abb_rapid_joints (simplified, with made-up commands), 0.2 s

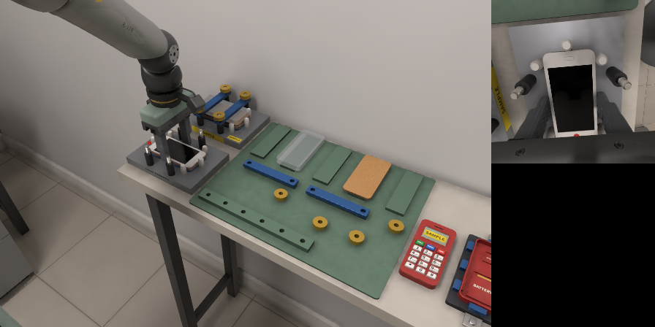R joints 0 35 8 101 -7 45 101, 564 50 890, 0 0 -100, -100 0 0, 57. Torso joints 499. Base. Camera 98 -479 1439, 60 45 -66, 57 -82 -4
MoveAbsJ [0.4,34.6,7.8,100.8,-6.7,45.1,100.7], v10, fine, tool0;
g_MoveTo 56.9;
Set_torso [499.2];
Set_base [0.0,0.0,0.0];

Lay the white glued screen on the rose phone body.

MoveAbsJ [0.3,34.6,7.8,100.8,-6.7,45.0,100.8], v10, fine, tool0;
g_MoveTo 71.9;
Set_base [-0.2,0.0,0.0];
